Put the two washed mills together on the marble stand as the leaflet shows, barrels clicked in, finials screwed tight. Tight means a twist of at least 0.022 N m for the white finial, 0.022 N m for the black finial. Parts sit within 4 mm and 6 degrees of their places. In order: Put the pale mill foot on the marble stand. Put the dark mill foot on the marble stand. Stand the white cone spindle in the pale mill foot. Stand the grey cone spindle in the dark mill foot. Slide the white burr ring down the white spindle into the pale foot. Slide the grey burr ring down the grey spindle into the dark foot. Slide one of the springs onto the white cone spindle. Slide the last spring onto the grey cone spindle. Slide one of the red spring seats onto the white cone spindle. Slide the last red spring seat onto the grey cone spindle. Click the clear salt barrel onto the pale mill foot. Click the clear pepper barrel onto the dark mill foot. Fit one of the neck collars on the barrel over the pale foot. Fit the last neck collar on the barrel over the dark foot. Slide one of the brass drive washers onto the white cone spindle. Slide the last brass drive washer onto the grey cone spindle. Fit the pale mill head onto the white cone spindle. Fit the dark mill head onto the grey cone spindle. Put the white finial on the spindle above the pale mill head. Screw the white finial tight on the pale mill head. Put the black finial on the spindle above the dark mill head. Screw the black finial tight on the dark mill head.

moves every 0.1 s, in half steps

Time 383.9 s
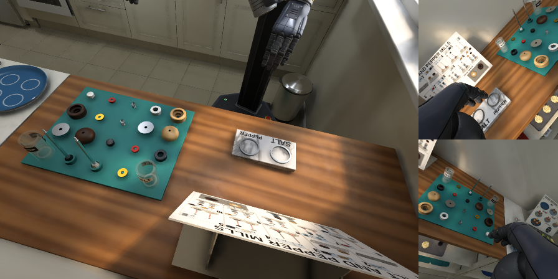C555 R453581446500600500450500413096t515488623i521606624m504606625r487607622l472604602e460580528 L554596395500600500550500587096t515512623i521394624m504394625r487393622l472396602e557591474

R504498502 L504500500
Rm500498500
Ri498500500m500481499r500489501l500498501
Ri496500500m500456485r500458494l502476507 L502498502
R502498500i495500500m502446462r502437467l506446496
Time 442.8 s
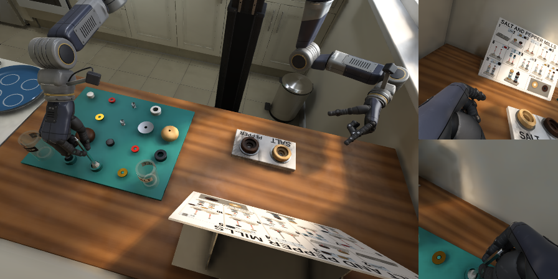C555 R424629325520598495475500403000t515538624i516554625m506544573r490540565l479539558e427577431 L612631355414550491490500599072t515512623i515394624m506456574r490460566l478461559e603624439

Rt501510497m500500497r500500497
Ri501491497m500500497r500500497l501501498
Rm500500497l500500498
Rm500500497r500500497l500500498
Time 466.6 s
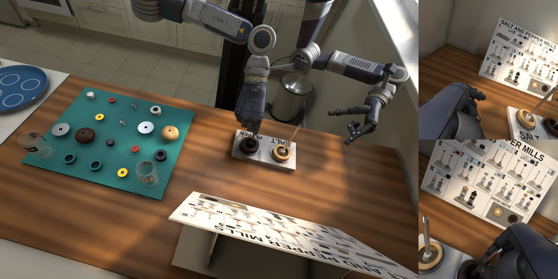C555 R542626346521598496470503405000t516538624i516554626m507545563r490543556l478542551e465563399 L613631355414550491490500599072t515512623i515394624m506456574r490460566l478461559e603624439

hold
R500500502
hold
Rt501507498i501492497
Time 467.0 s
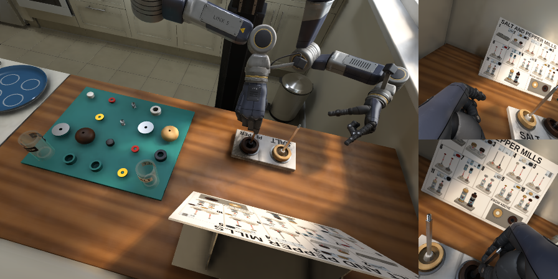C555 R542626346520598493470500405000t516538624i516554626m507545563r490543556l478542551e465563399 L613631355414550491490500599072t515512623i515394624m506456574r490460566l478461559e603624439

Rt500502499i500497499
Rt500499500i500501500
Rt500498500i500502500
Rt500498500i500504500
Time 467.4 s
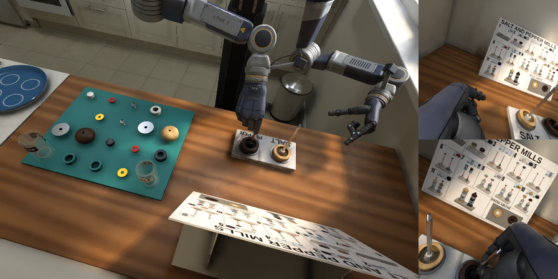C555 R542626346520598493470500405000t515536624i516556626m507545563r490543556l478542551e465563399 L613631355414550491490500599072t515512623i515394624m506456574r490460566l478461559e603624439

Rt500496500i499505500
Rt500493500i499509500m500498503r500499502l500499504
Rm500499503r500498506l500499503
Rm500499507r500499504l501498505
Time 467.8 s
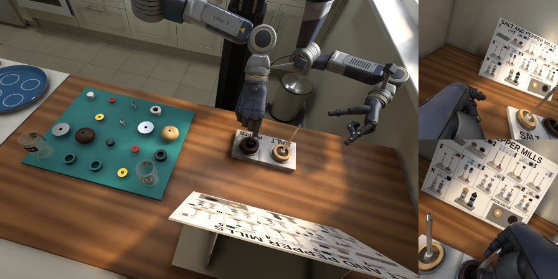C555 R542626346520598493470500405010t515529624i515564625m507544566r490541560l478541554e465563399 L613631355414550491490500599072t515512623i515394624m506456574r490460566l478461559e603624439

Rm499500505l500500503
Rr500500502l500501503
Rm500500502l500500502
Rm500500502r500500502
Rm500500502r500500502
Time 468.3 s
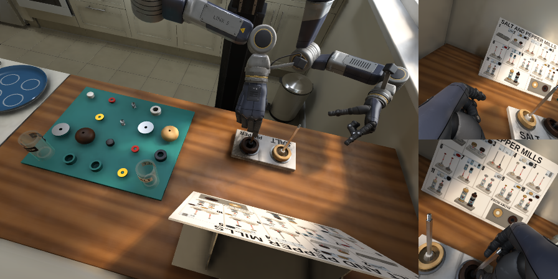C555 R542626346520598493470500405011t515528624i515566626m506543572r490541563l478540558e465563399 L613631355414550491490500599072t515512623i515394624m506456574r490460566l478461559e603624439

Rm500500502r500500502l501500501
Rm500500502r500500502
Rm500500502e496532508
Rr500499501l500499501e498564516
Rr500499501e502576522
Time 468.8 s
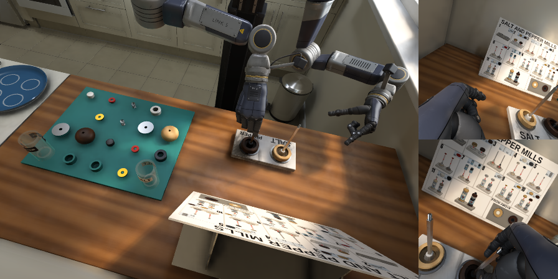C555 R542626346520598494470500405011t515528624i515566626m506543574r490541565l479540559e465570400 L613631355414550491490500599072t515512623i515394624m506456574r490460566l478461559e603624439

Re508572524
Re512570526
Re518568526
Re522564528
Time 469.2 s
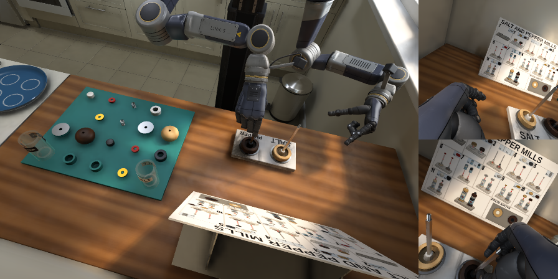C555 R542626346520598494470500405011t515528624i515566626m506543574r490540566l478539559e467585406 L613631355414550491490500599072t515512623i515394624m506456574r490460566l478461559e603624439

Re520548524
hold
hold
R496496504t500499500i500501500
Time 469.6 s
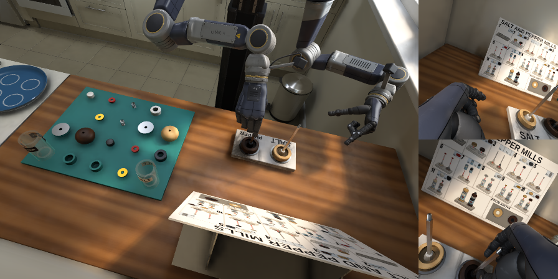C555 R542626346520598494470500405011t515528624i515566626m506543574r490540566l478539559e470592409 L613631355414550491490500599072t515512623i515394624m506456574r490460566l478461559e603624439

R490482506t500490500i500509500
R478470512500500502500t500486500i500514500
R454474522t500488500
R430486533
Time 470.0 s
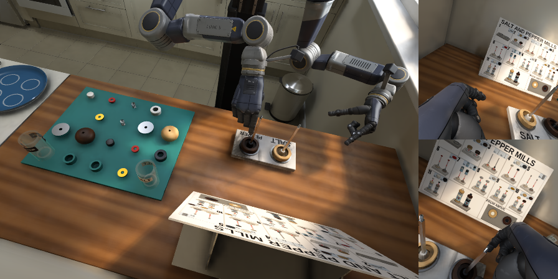C555 R537622348519598493470500405029t515516624i515578626m506543574r490540566l478539559e466591410 L613631355414550491490500599072t515512623i515394624m506456574r490460566l478461559e603624439

R414500541500496496500
R408512543500492492500e417534575
R406518543500490490500e417532591
R406518541498486490500e425532607
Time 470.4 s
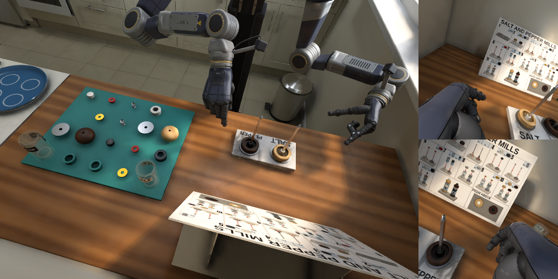C555 R518624357524597494474501403033t515514624i515580626m506543574r490540566l478539559e448599426 L613631355414550491490500599072t515512623i515394624m506456574r490460566l478461559e603624439

R406518541498486488500e437528618
R406518543500486486500e447522622
R406518543498486486500e457512620
R404518541498486488500
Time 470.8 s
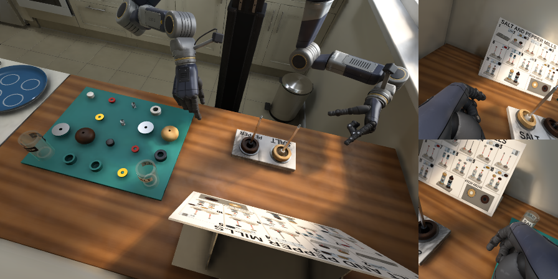C555 R498627366534594496485501401033t515514624i515580626m506543574r490540566l478539559e436604453 L613631355414550491490500599072t515512623i515394624m506456574r490460566l478461559e603624439

R404518541500486488500
R404518541500486488500
R404520541498486488500
R406520541498486488500e487478572
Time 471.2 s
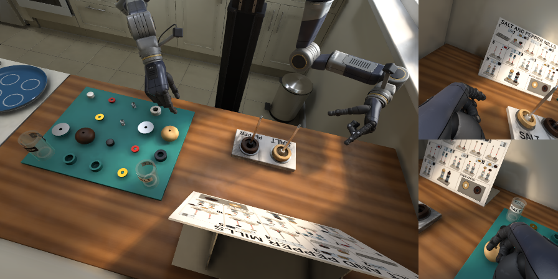C555 R478632375543590499496500400033t515514624i515580626m506543574r490540566l478539559e432602475 L613631355414550491490500599072t515512623i515394624m506456574r490460566l478461559e603624439

R414526539500490492500e494482558
R424532533
R448536526500498500500
R470536516
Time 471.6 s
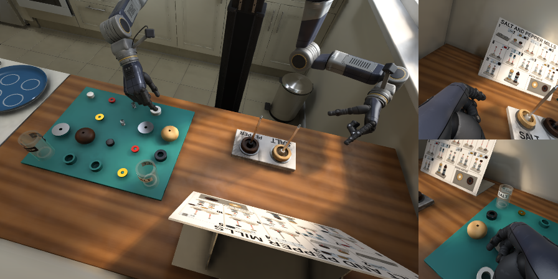C555 R461638381547588500500500400033t515514624i515580626m506543574r490540566l478539559e433600485 L612631355414550491490500599072t515512623i515394624m506456574r490460566l478461559e603624439

R488522508
R496508504
hold
hold
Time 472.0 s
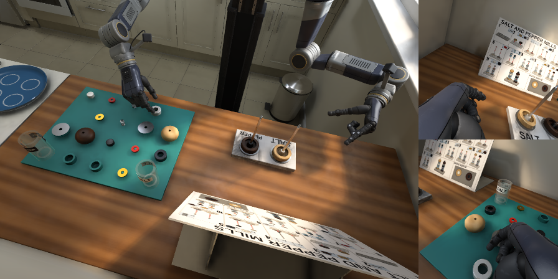C555 R460641382547588500500500400033t515514624i515580626m506543574r490540566l478539559e434601486 L612631355414550491490500599072t515512623i515394624m506456574r490460566l478461559e603624439

hold
hold
R502498502
R504498500
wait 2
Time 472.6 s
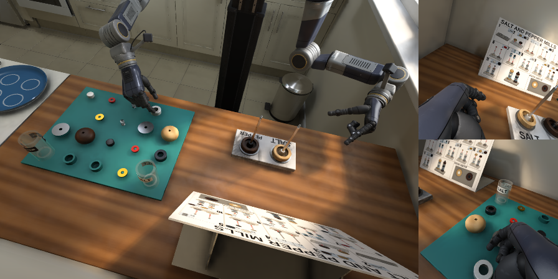C555 R460641382547589500501500400033t515514624i515580626m506543574r490540566l478539559e434601486 L613631355414550491490500599072t515512623i515394624m506456574r490460566l478461559e603624439

hold
R498516504
R498532504
R500534502
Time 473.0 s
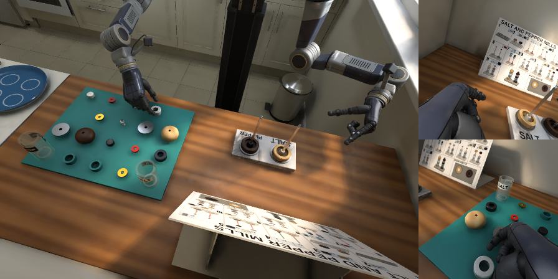C555 R460646382547588500501500400033t515514624i515580626m506543574r490540566l478539559e435602486 L613631355414550491490500599072t515512623i515394624m506456574r490460566l478461559e603624439

R500528502
R500518502
hold
hold
Rt500505500i500496500
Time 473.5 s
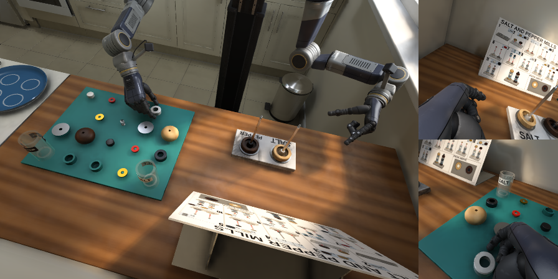C555 R460649382547588500500500400033t515514624i515580626m506543574r490540566l478539559e437604486 L613631355414550491490500599072t515512623i515394624m506456574r490460566l478461559e603624439

Rt500513500i500488500
Ri500488500
Rt500503500i500495500
Rt500503499i500496498m500500499r500500499
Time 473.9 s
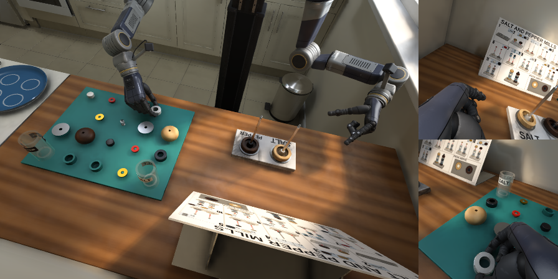C555 R460649382547589500500500400019t515523625i515571626m506543574r490540566l478539559e436604486 L613631355414550491490500599072t515512623i515394624m506456574r490460566l478461559e603624439

Rt501507498i501492497m500500497r500500497l501500497
Rt501511498i501490498
Rm500500497r500500497
Ri501490498m500500497r500500497l501501497
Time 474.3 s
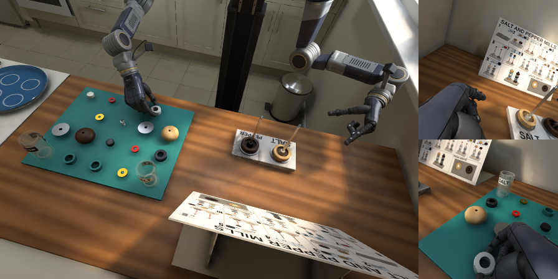C555 R460649382546589500501500400018t515523624i515570625m506543571r490540563l479539557e436604486 L613631355414550491490500599072t515512623i515394624m506456574r490460566l478461559e603624439

Rt500510498i501489498m500500497
Rm500500497r500500497l500501498
R500494500m500500497r500501497l500500498
R504478500e488490498
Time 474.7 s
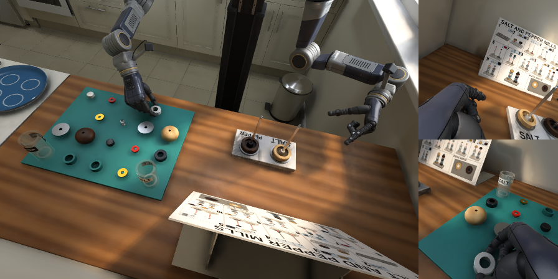C555 R460649382547589500500500400018t515523624i515570625m506543567r490540559l479540554e436604486 L613631355414550491490500599072t515512623i515394624m506456574r490460566l478461559e603624439

R510460498m500500497r500501498l500501498e482484496
R526444490e480484488
R544434482e480486476
R564436474500504498500t501511498m500501498r500501499l500501499e482490464
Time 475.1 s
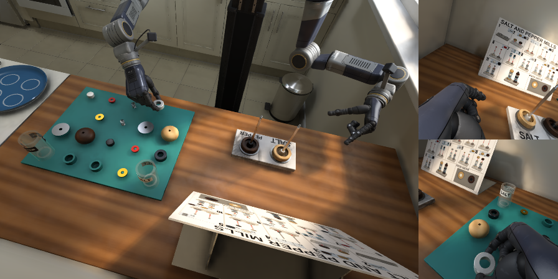C555 R465638380546589500501500400018t515523624i515570625m506543564r490541557l478541552e432601483 L612631355414550491490500599072t515512623i515394624m506456574r490460566l478461559e603624439

R576444469500508500500
R584452467500518500500
R586458467498528500500m500501500r499501499
R588458467498534498500
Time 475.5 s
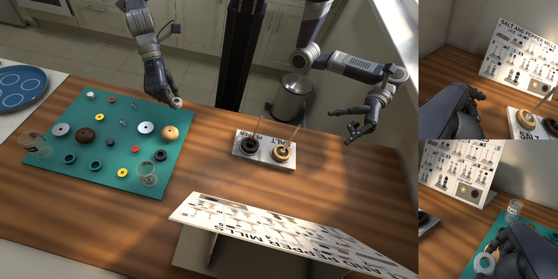C555 R483627372546589494488500401019t515523624i515570625m506545563r490542556l478542551e432602472 L612631355414550491490500599072t515512623i515394624m506456574r490460566l478461559e603624439

R588458469500534498500
R586458467500534500500
R586458465498534500500e541508388
R588460465498534500500e545494378
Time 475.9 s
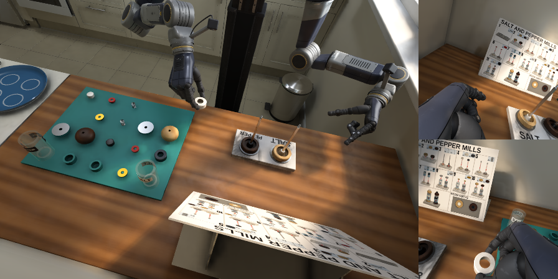C555 R502618364543588483464500407019t515523624i515570625m506545563r489543556l478542551e441607451 L613631355414550491490500599072t515512623i515394624m506456574r490460566l478461559e603624439

R588460467500534500500e555480372
R588458467500534500500e569470373
R590458467498534500500e581462379
R592458469498534500500e593456391
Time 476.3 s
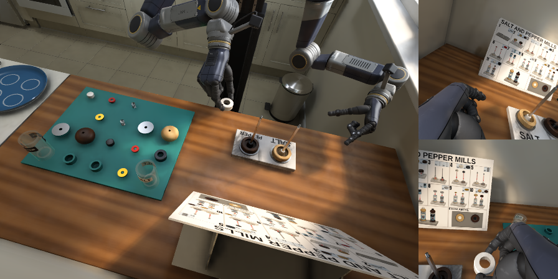C555 R518611357538589474443500418019t515523624i515570625m506545563r489543556l478542551e455601424 L613631355414550491490500599072t515512623i515394624m506456574r490460566l478461559e603624439

R592460469498532500500e603450405
R594466469500528498500e607450423
R594474469500522498500e604454443
R590486473498512500500e590462463
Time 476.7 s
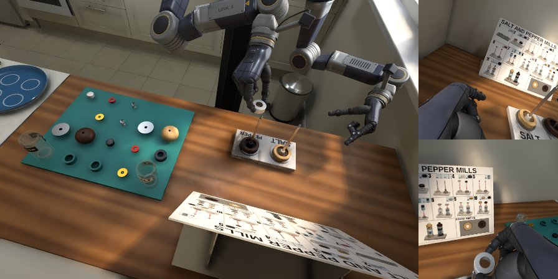C555 R541602348531589465425500434019t515523624i515570625m506545563r489543556l478542551e478590406 L613631355414550491490500599072t515512623i515394624m506456574r490460566l478461559e603624439

R580498477e574472479
R562508484e554482490
R542510490
R520506496
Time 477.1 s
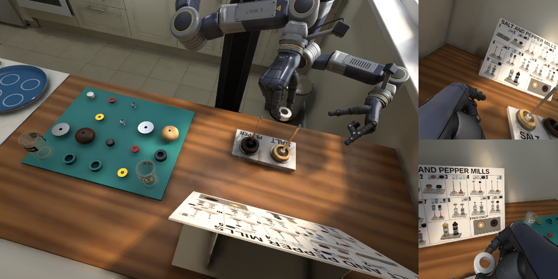C555 R554603344530589464424499435019t515523624i515570625m506545563r489543556l478542551e491586403 L613631355414550491490500599072t515512623i515394624m506456574r490460566l478461559e603624439

hold
hold
hold
hold
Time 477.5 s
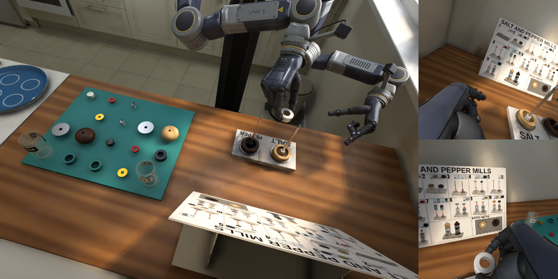C555 R556604343530588464424499435019t515523624i515570625m506545563r489543556l478542551e492586403 L613631355414550491490500599072t515512623i515394624m506456574r490460566l478461559e603624439

R500498504
hold
R506500500
R520502496
R534502492
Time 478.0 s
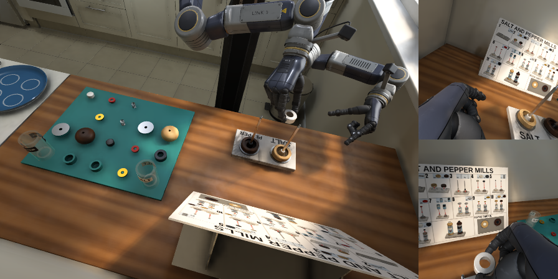C555 R559605342530588464424500435019t515523624i515570625m506545563r489543556l478542551e494585403 L613631355414550491490500599072t515512623i515394624m506456574r490460566l478461559e603624439

R542504492
R540504492
R532504494
R518506498
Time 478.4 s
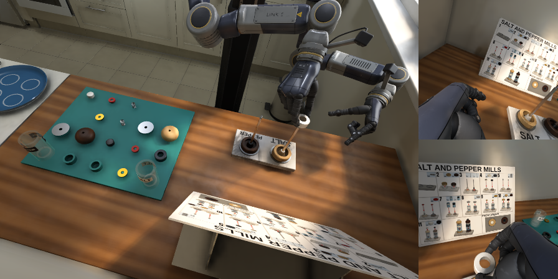C555 R567606340530588464424499435019t515523624i515570625m506545563r489543556l478542551e502582403 L613631355414550491490500599072t515512623i515394624m506456574r490460566l478461559e603624439

R506514502
R498520502
R498522502
R498526502e496506502
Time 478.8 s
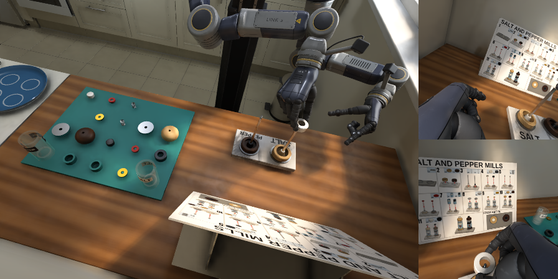C555 R568610340530588464424499435019t515523624i515570625m506545563r489543556l478542551e502584404 L613631355414550491490500599072t515512623i515394624m506456574r490460566l478461559e603624439

R500538504
R498554502
R498568502
R498576504
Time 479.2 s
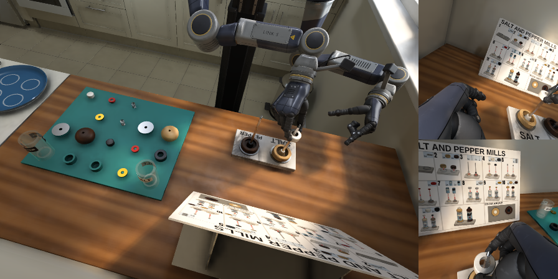C555 R568624340530588464424499435019t515523624i515570625m506545563r489543556l478542551e502588406 L613631355414550491490500599072t515512623i515394624m506456574r490460566l478461559e603624439

R498578504
R498568502e502518512
R498552502e502510506
R498536502506500492500
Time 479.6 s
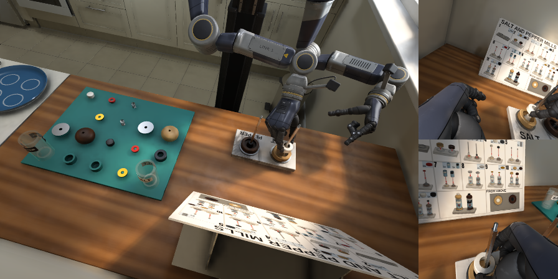C555 R568638340530588464424500435019t515523624i515570625m506545563r489543556l478542551e502593409 L613631355414550491490500599072t515512623i515394624m506456574r490460566l478461559e603624439

R498524502516500482500
R496514500516500480500
R496510502
R496508502
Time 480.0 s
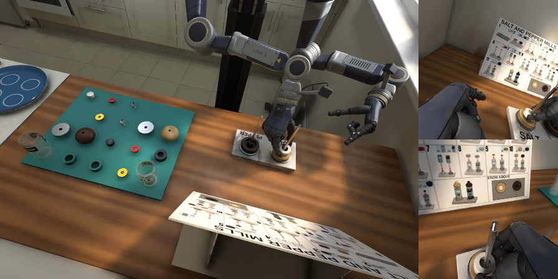C555 R567641340540587472424514436019t515523624i515570625m506545563r489543556l478542551e499595410 L613631355414550491490500599072t515512623i515394624m506456574r490460566l478461559e603624439

R494502500
R494498498
hold
R498500502498500502500
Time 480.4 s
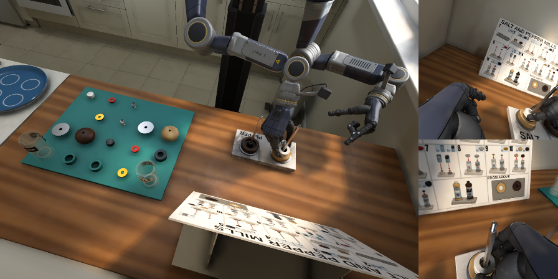C555 R567642340539588472424513436019t515523624i515570625m506545563r489543556l478542551e499595410 L613631355414550491490500599072t515512623i515394624m506456574r490460566l478461559e603624439

R500500504492500508500
R504502506490500514500
R506502508488500514500
R504502508490500510500
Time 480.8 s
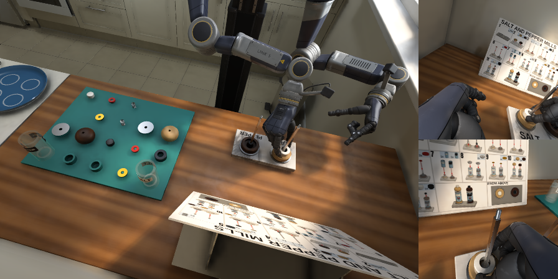C555 R567642340532588466424503435019t515523624i515570625m506545563r489543556l478542551e502595411 L613631355414550491490500599072t515512623i515394624m506456574r490460566l478461559e603624439

hold
hold
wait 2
Rt500508498i501492498
Rt500503500i500497500
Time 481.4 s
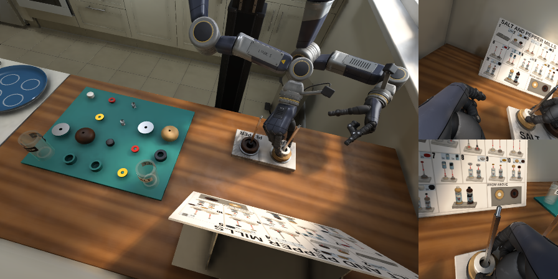C555 R568642340531588464424500435019t515524624i515570625m506545563r489543556l478542551e502595411 L613631355414550491490500599072t515512623i515394624m506456574r490460566l478461559e603624439

Rt500499500i500501500
Rt500498500i500502500
Rt500497500i500503500
Rt500496500i500504500
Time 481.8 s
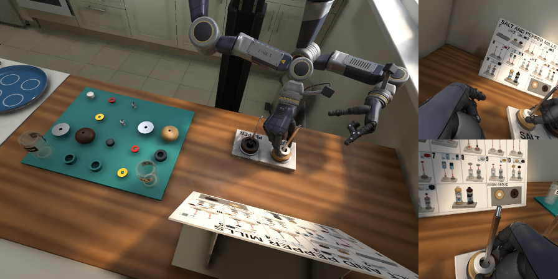C555 R568642340531588464424500435023t515521624i515573626m506545563r489543556l478542551e502595411 L613631355414550491490500599072t515512623i515394624m506456574r490460566l478461559e603624439

Rt500490500i500509500m500499505r500500503l501498502
Rt500493500i500510500m500498507r500499504l500499503
Rt500496500m500498508r500498507l501498506
Ri500501500m500500506r500500504l500500504
